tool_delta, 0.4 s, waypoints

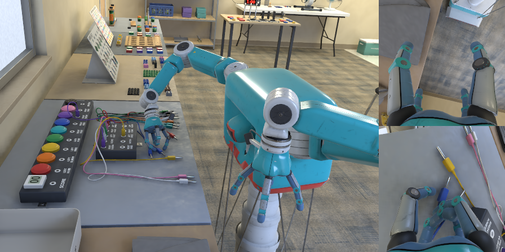R -79 713 1352, 25 71 -66, -93 -1 -36, 26, tips 0 -24 123, -12 0 96, 0 15 123, 18 0 76. L 199 481 705, 0 100 0, 31 0 95, 126, tips 0 73 123, 73 0 123, 0 -73 123, -73 0 123. Base. Camera 1506, 3 41 91, 100 -6 0

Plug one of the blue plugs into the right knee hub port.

R500500500500500500474t500529494i494500488m500477486r500500504 L500500500 B500500500
